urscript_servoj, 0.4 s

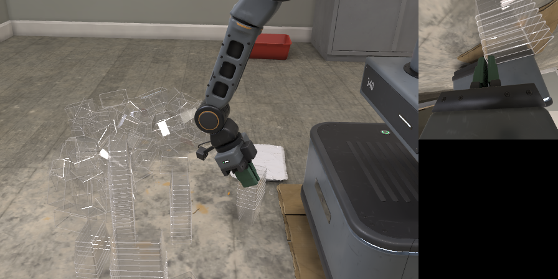R joints 19 85 77 -6 48 9, 391 -127 140, -50 8 -86, -36 -92 12, 5. Torso joints 54. Camera 491 752 681, 0 -90 -44, -100 -1 2
servoj([0.3328, 1.4887, 1.3469, -0.0984, 0.8376, 0.1560])
rq_move(240)
set_torso([0.054])

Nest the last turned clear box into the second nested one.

servoj([0.3322, 1.4771, 1.3605, -0.0989, 0.8354, 0.1572])
rq_move(214)
